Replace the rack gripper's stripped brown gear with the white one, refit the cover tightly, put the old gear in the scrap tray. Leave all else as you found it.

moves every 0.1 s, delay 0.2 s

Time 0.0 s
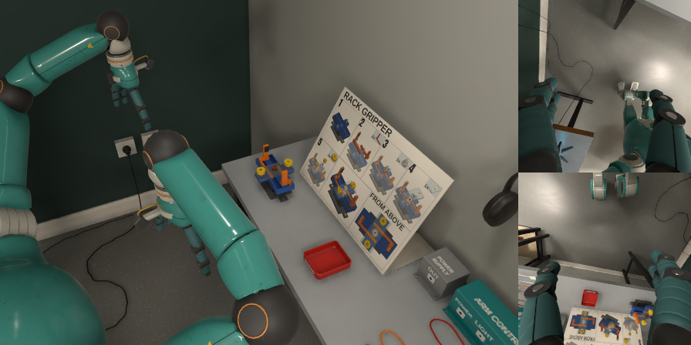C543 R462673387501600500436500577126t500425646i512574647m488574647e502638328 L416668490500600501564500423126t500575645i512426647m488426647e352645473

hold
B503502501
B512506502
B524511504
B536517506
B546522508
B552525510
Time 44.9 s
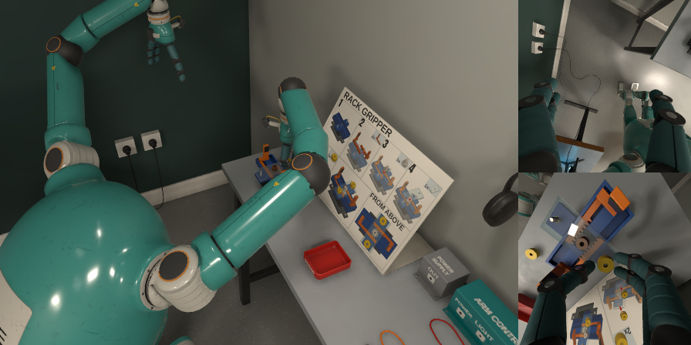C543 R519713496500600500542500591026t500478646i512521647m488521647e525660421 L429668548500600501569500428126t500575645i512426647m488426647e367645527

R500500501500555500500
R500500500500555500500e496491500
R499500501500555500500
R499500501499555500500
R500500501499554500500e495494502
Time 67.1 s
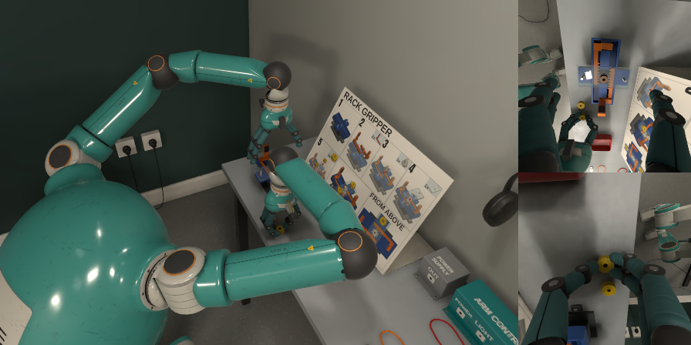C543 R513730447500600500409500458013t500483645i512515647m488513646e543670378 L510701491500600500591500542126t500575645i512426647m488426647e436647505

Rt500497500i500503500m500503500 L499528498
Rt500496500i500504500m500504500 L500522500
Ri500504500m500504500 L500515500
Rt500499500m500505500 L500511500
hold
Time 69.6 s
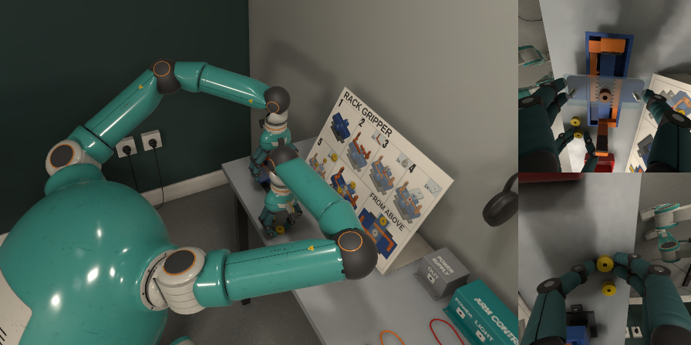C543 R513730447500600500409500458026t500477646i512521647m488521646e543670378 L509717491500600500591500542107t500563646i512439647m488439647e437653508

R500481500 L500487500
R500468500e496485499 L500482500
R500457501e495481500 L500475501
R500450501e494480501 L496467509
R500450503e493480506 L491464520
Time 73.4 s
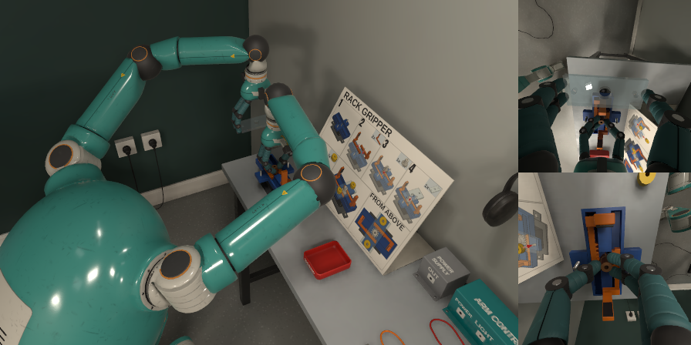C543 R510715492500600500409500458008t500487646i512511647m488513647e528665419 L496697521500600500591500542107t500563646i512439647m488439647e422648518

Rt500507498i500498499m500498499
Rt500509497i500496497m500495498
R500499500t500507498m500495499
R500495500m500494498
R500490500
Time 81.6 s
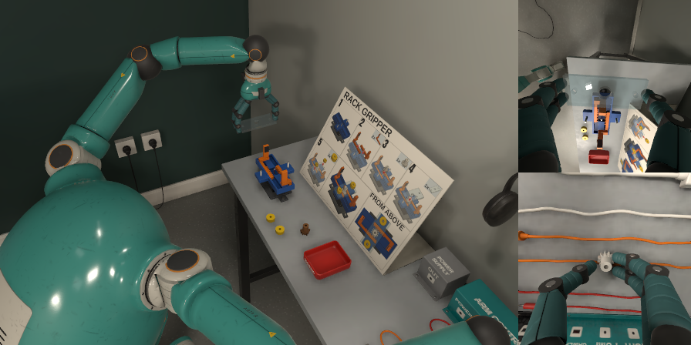C543 R590729337500600500450500586021t500480645i512519647m488519647e517668318 L496697521500600500591500542107t500563646i512439647m488439647e422648518

Rt500504500i500495500m500495500
Rt500504500i500495500m500495500
Rt500504500i500495500m500495500
Rt500499500i500499500m500495500 Lt500485502i500509501m500509501
Rt500499500m500495500
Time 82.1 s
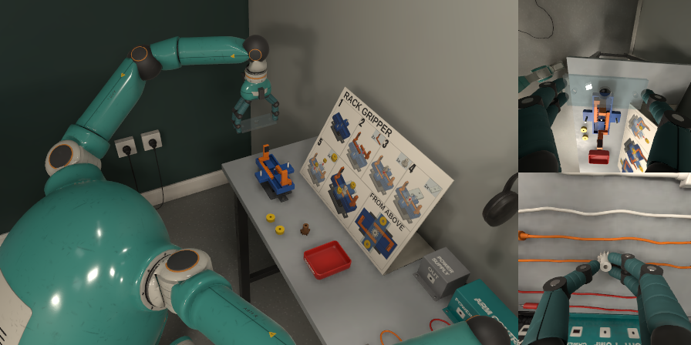C543 R590729337500600500450500586009t500485645i512512647m488512647e517668318 L496697521500600500591500542107t500563646i512439647m488439647e422648518

Rt500504499i500496499m500498499
Rt500509497i500494498m500497498
Rt500508497i500495498m500499498
Ri500495498m500497498
R500495500i500494498m500496498
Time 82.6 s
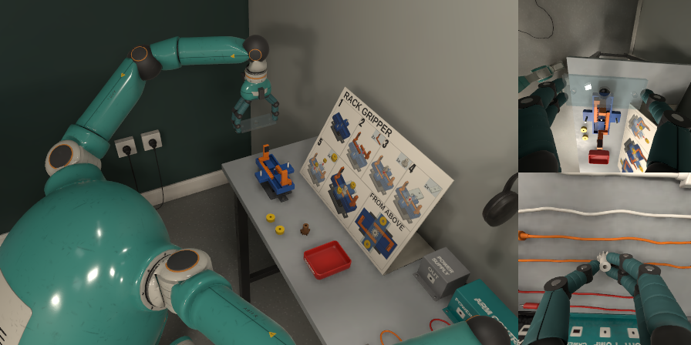C543 R590729337500600500450500586006t500486645i512510647m488509647e517668318 L496697521500600500591500542107t500562646i512438647m488438647e422648518

R500485500t500506498m500495498
R500471500i500494497
R500457500
R499447502500499500500t500507497i500493497m500495498
R499444504500497500500t500508497m500494498
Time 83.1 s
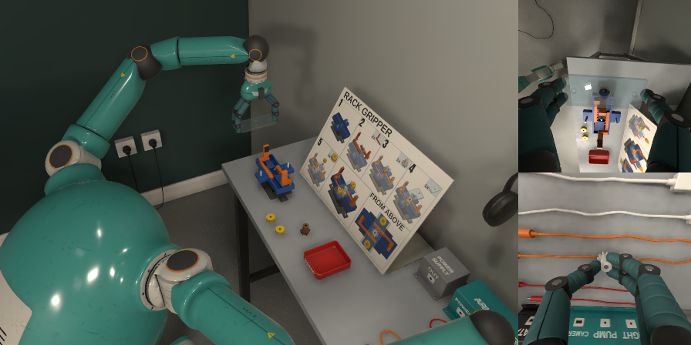C543 R590722337500600500450500586005t500487645i512510647m488509646e517668318 L496697521500600500591500542107t500562646i512438647m488438647e422648518

R493454515500494500500t500509496i500492497
R484472532499490501500e504501504
R477487546499487501500e502503501
R475496551500486500500
R474500551500487501500
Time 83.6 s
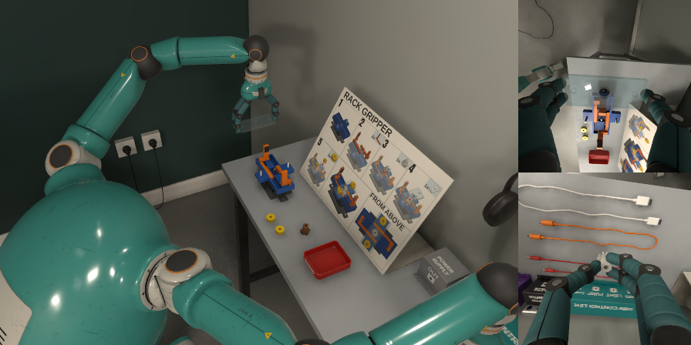C543 R586698344500600500442500581004t500488645i512510646m488509646e520666321 L496697521500600500591500542107t500562646i512438647m488438647e422648518

R474500552501487501500
R474501552501486501500
R474501552501486501500
R473501553500487501500
R474500552500487501500
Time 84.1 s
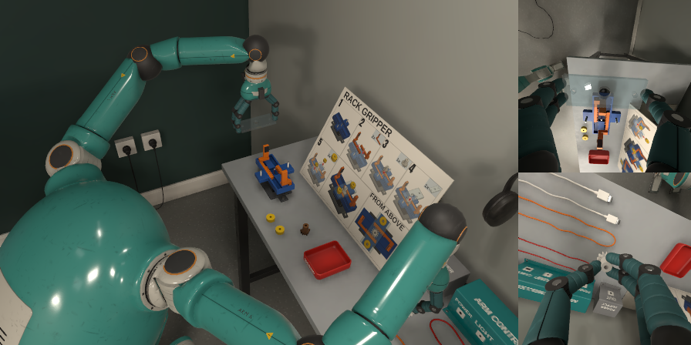C543 R572696371501600500423501564004t500488645i512510646m488509646e522666324 L496697521500600500591500542107t500562646i512438647m488438647e422648518

R474501552501487501500
R474501552501487501500
R474500551501487500500e517497530
R474500552501486500500e516494534
R474500552500486500500
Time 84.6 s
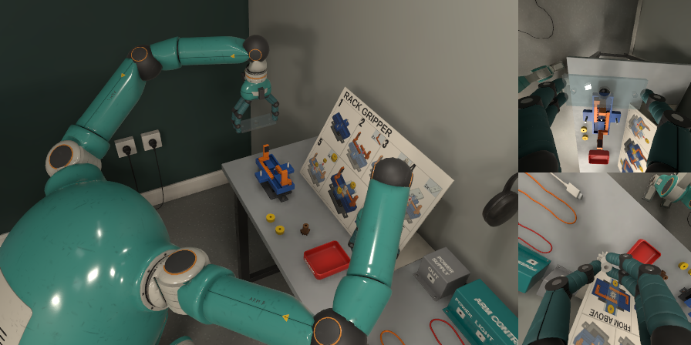C543 R558696400500600499410500543004t500488645i512510646m488509646e531666336 L496697521500600500591500542107t500562646i512438647m488438647e422648518

R474500551500487501500
R474500551501487501500
R475500551501487500500
R474501552501487500500
R474501552500487500500t500508497m500493497e503495550
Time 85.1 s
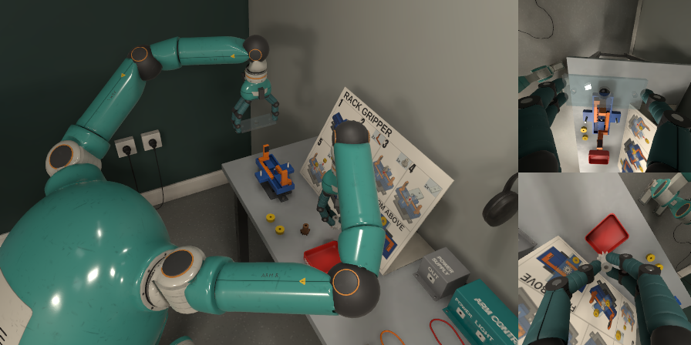C543 R543696428500600500402500519004t500488645i512510646m488509646e539664358 L496697521500600500591500542107t500562646i512438647m488438647e422648518

R474500551500487500500e499494551
R475500551501487500500e496497551
R475500551501486501500e492497552
R474500552501486501500e486490550
R473500552501487500500e482490549
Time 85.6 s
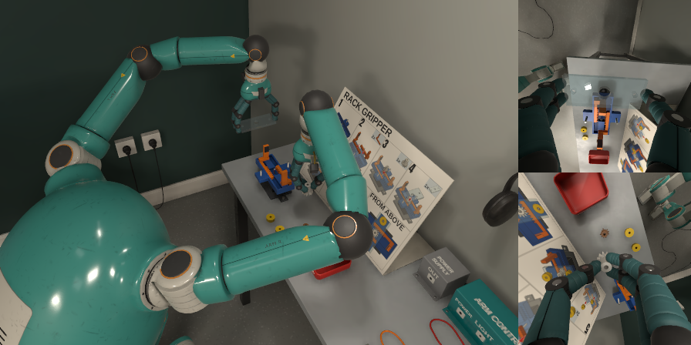C543 R529696456501600500400501494004t500488645i512510646m488509646e540662386 L496697521500600500591500542107t500562646i512438647m488438647e422648518

R474500551501487499500e479494549
R476505548500487500500e478500547
R478513544501487500500e479505543
R484520532501489500500
R492523515501493500500
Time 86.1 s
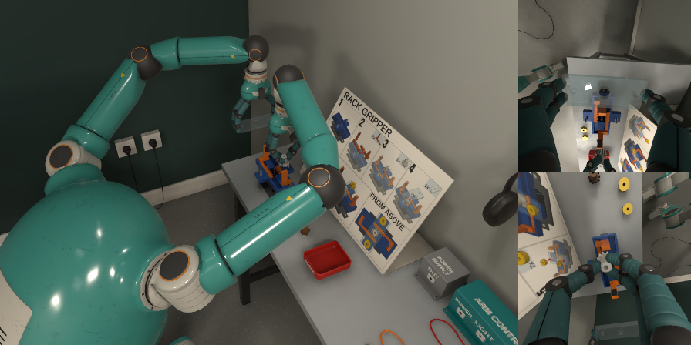C543 R514697484500600499405500469004t500488645i512510646m488509646e529659413 L496697521500600500591500542107t500562646i512438647m488438647e422648518

R499518502501497500500
hold
hold
R500500500
R500500500
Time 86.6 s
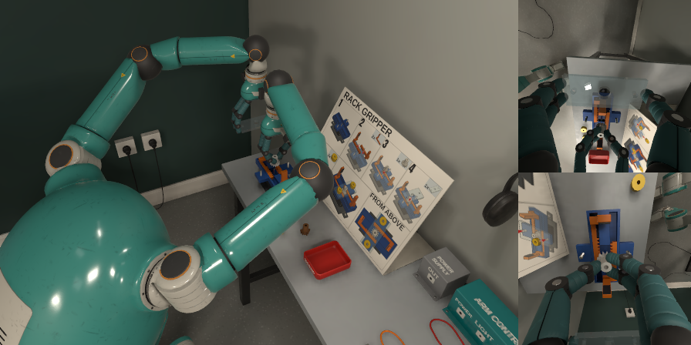C543 R510706492500600500409500458004t500488645i512510646m488509646e527663421 L496697521500600500591500542107t500562646i512438647m488438647e422648518

R500501500500502500500
R500503500500506500500
R500506500500508500500
R500506499500509500500
R500506499500510500500
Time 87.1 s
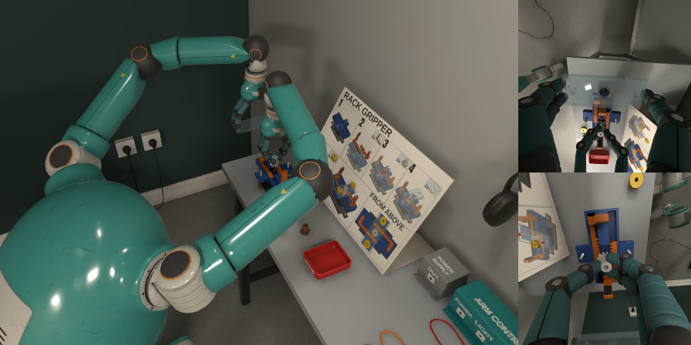C543 R510707492500600500407500463004t500488645i512510646m488509646e527664420 L496697521500600500591500542107t500562646i512438647m488438647e422648518

R500506500500509500500
R500506500500507500500
R499505500500505500500
R499505500
R500506500
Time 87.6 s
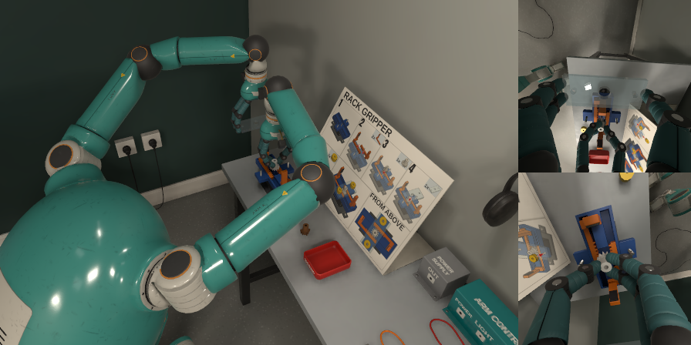C543 R510710492500600500402500478004t500488645i512510646m488509646e528665420 L496697521500600500591500542107t500562646i512438647m488438647e422648518

R500506500
R500505500
R500505500
R500506500
R500506500e500499500
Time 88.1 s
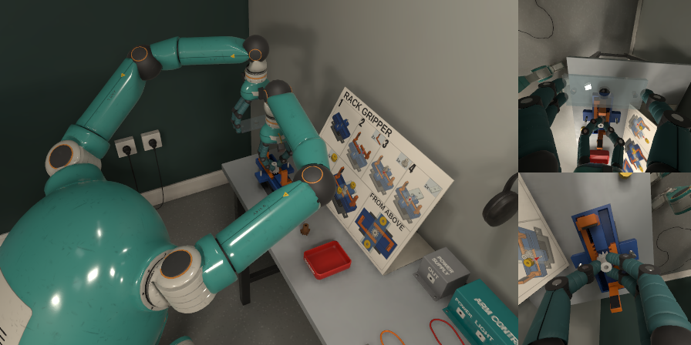C543 R510713492500600500402500479004t500488645i512510646m488509646e528667420 L496697521500600500591500542107t500562646i512438647m488438647e422648518

R500506500
R500504500
hold
hold
Rt500506498i500495498m500495498
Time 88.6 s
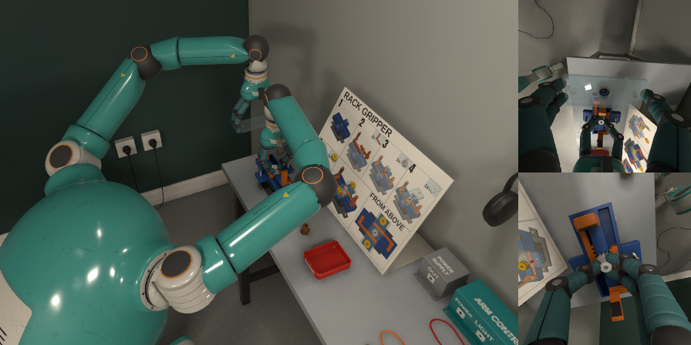C543 R510716492500600500402500479004t500488645i512510646m488509646e529667420 L496697521500600500591500542107t500562646i512438647m488438647e422648518

Rt500502499i500498499m500498499
Rt500499500i500501500m500501500
Rt500498500i500502500m500502500
Rt500497500i500503500m500504500
Rt500496500i500504500m500505500
Rt500495500i500506500m500507500
Rt500498500
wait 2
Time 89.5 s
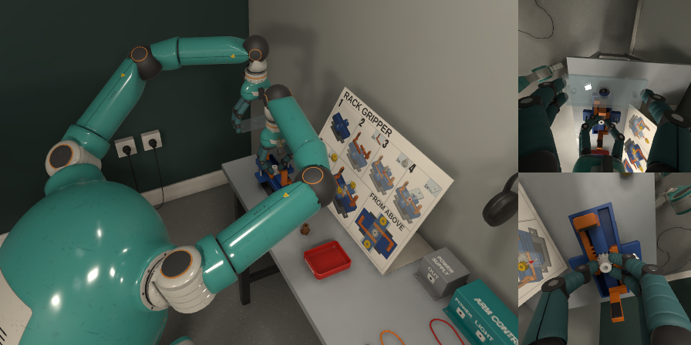C543 R510716492500600500402500479014t500482645i512514646m488514646e529667420 L496697521500600500591500542107t500562646i512438647m488438647e422648518

R500498500
R500491500
R500481499
R499468497500499500500
R500460492499497500500 L500500498
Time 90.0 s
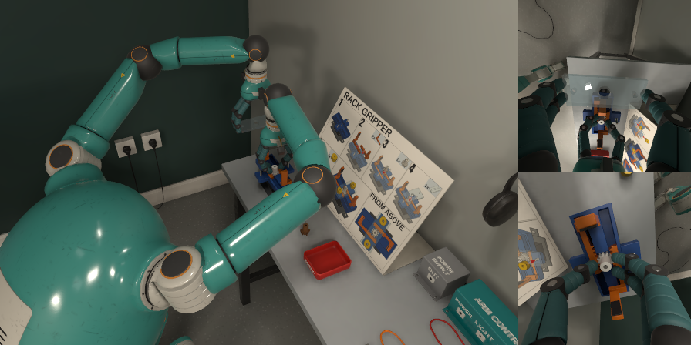C543 R510714492500600500402500479018t500482645i512517647m488517646e528667420 L496697521500600500591500542107t500562646i512438647m488438647e422648518

R502467475500496500500e506483480 L504500491
R502482458500494500500e517489463 L509500481
R504493448500494500500e521496456 L515499467
R503498446499494500500e519499453 L519499456
R503500445499494500500 L521500451
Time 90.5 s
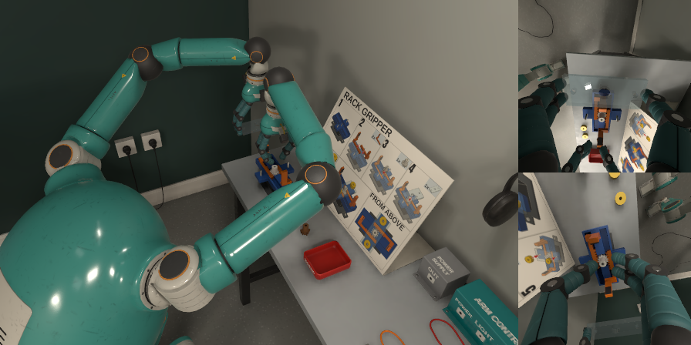C543 R510699481500600501404500473018t500482645i512518647m488517646e531659411 L498698517500600500591500542107t500562646i512438647m488438647e424648517

R503502446499493500500 L520503452e521497477
R502511451499493501500 L516517463e516501484
R502523459499494501500 L511531476
R501536476499496500500 L505532489
R500544492 L501524497
